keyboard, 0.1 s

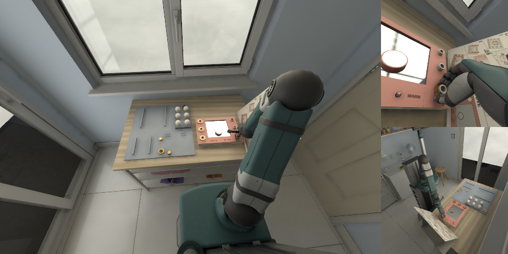R 315 717 492, -1 100 2, 39 -2 92, 30, tips 15 23 124, 21 68 125, 4 69 125. Base. Head -5 52. Camera 1528, 0 79 62, 100 0 0

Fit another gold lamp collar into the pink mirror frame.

> z6 thumb 0 -3 0 index 0 2 0 middle 0 2 0
